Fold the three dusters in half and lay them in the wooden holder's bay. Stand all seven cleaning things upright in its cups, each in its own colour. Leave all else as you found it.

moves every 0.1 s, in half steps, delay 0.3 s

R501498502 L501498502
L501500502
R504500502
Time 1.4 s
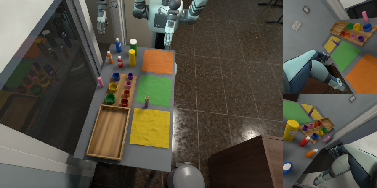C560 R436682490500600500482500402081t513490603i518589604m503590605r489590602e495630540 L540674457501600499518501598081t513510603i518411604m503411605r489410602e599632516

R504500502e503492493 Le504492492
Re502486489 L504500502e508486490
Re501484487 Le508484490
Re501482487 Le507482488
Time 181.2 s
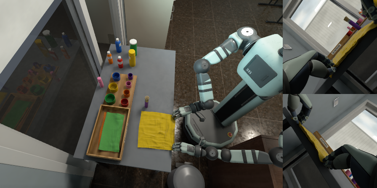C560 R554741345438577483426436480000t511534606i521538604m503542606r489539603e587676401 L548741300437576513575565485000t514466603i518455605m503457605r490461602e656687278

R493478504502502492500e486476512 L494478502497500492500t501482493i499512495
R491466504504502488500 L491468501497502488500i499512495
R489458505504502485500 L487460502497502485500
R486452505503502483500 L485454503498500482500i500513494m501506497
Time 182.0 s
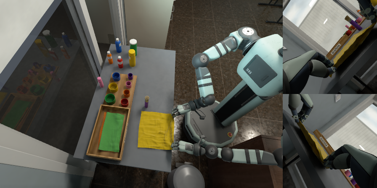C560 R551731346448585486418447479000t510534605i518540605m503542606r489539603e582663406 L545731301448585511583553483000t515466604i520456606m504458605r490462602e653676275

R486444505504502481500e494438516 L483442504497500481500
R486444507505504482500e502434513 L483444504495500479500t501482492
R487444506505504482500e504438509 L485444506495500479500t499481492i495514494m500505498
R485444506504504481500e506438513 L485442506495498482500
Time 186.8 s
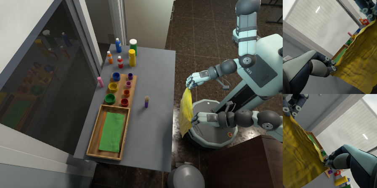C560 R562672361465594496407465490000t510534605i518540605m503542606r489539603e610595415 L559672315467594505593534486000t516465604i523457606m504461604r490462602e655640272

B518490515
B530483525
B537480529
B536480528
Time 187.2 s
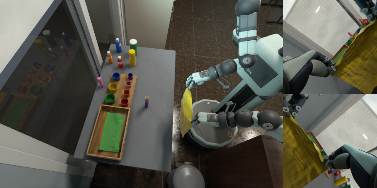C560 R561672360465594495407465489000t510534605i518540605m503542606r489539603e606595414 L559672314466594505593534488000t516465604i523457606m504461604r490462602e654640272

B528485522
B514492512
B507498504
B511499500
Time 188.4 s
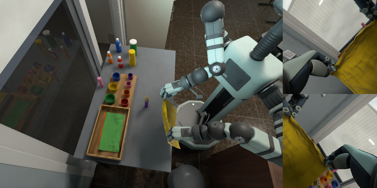C560 R522673344467594492408466480000t510534605i518539605m503542606r489539603e564595402 L524673297467594502594533496000t516465604i523457606m504461604r490462602e623641264

B516497500
B508500498
B510504488
B522507475
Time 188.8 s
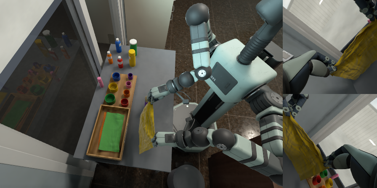C560 R510672339466594492408465480000t510534605i518539605m503542606r489539603e552595398 L511673293467594502594534496000t516465604i523457606m504461604r490462602e612640260

B534511462
B540512456
B541512456
B534510464
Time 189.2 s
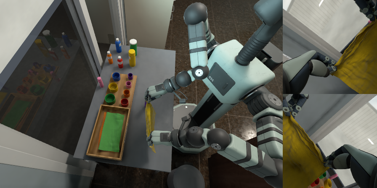C560 R505671341465593493408464485000t510534605i518539605m503542606r489539603e547595396 L505671295465594503593535491000t516465604i523457606m504461604r490462602e597641256

B522507476
B508503490
hold
hold
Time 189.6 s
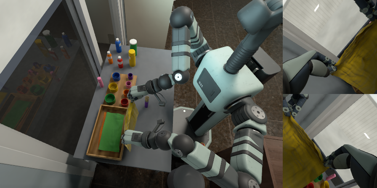C560 R484673344466594498406466496000t510534605i518540605m503542606r489539603e538595395 L478674298468594507592533481000t516465604i523457606m504461604r490462602e572640249

hold
hold
hold
hold
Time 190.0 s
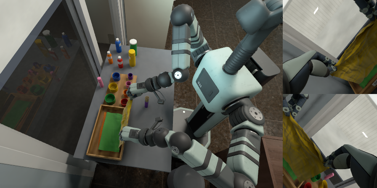C560 R487671345465594498407465497000t510534605i518540605m503542606r489539603e538595395 L480671299467594507592534480000t516465604i523457606m504461604r490462602e572640249

hold
hold
hold
hold
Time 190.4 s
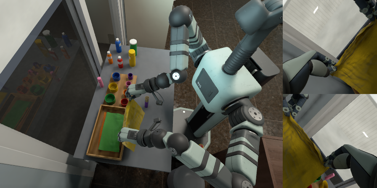C560 R485672345465594498406465497000t510534605i518540605m503542606r489539603e538595395 L479673299467594507592533480000t516465604i523457606m504461604r490462602e572640249

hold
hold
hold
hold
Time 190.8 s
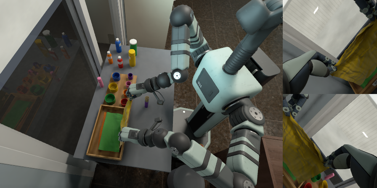C560 R485672345465594498406465497000t510534605i518540605m503542606r489539603e538595395 L479672299467594507592534480000t516465604i523457606m504461604r490462602e572640249

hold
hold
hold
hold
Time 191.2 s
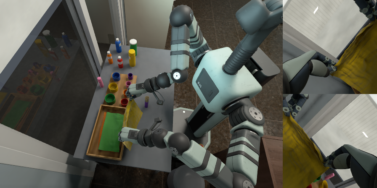C560 R486672345465594498406465497000t510534605i518540605m503542606r489539603e538595395 L479672299467594507592534480000t516465604i523457606m504461604r490462602e572640249

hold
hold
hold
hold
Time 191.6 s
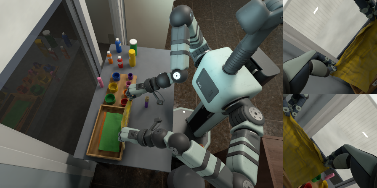C560 R485672345465594498406465497000t510534605i518540605m503542606r489539603e538595395 L479672299467594507592534480000t516465604i523457606m504461604r490462602e572640249

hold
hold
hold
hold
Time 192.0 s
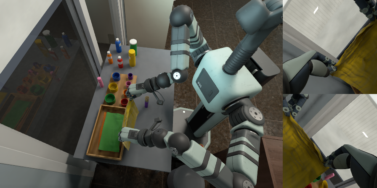C560 R485672345465594498406465497000t510534605i518540605m503542606r489539603e538595395 L479672299467594507592534480000t516465604i523457606m504461604r490462602e572640249

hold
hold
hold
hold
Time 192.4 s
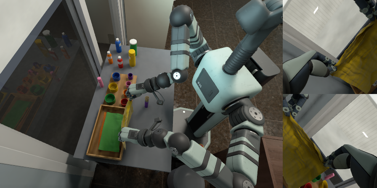C560 R485672345465594498406465497000t510534605i518540605m503542606r489539603e538595395 L479672299467594507592534480000t516465604i523457606m504461604r490462602e572640249

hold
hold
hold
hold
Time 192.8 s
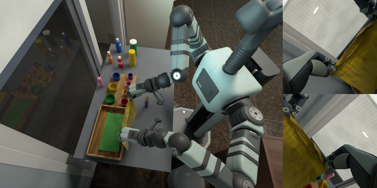C560 R485672345465594498406465497000t510534605i518540605m503542606r489539603e538595395 L479672299467594507592534480000t516465604i523457606m504461604r490462602e572640249

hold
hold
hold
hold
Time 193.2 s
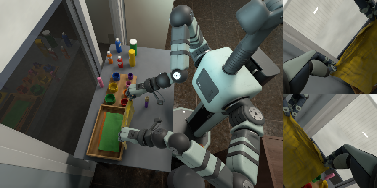C560 R485672345465594498406465497000t510534605i518540605m503542606r489539603e538595395 L479672299467594507592534480000t516465604i523457606m504461604r490462602e572640249

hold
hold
R499500503 L499498503
R495500503 L495500503
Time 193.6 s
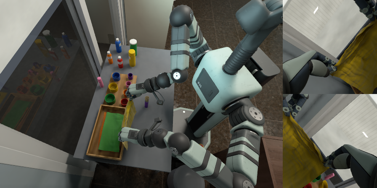C560 R485672345465594498406465497000t510534605i518540605m503542606r489539603e538595395 L479672299467594507592534480000t516465604i523457606m504461604r490462602e572640249

R489500502 L489500502
R485500503 L487500502
R483500504 L484500501
R482500502 L483502500
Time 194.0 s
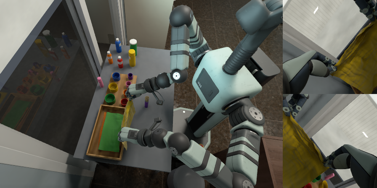C560 R485672345465594498406465497000t510534605i518540605m503542606r489539603e537596395 L478672299467594507592534480000t516465604i523457606m504461604r490462602e571640250

R484502501 L483502500
R482502502 L484500501
R482500502500500500500 L482498502499498503500
R482500502 L482500502
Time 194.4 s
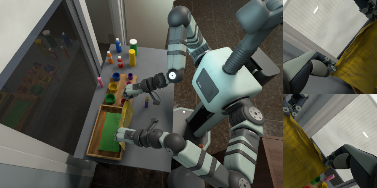C560 R481673344465594498406465497000t510534605i518540605m503542606r489539603e535597395 L474673298467594507592533480000t516465604i523457606m504461604r490462602e569641251

R482502502 L482502502
R483504504 L484502501
R483504504 L482504502
R483504504 L482504502
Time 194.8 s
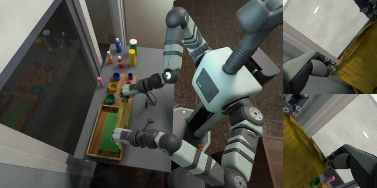C560 R476673344465594498406465497000t510534605i518540605m503542606r489539603e533598396 L470673298466594507592534480000t516465604i523457606m504461604r490462602e566641253

R485504506 L485506503
R485506506 L485506503
R485506506 L485506506
R487504506 L486504505
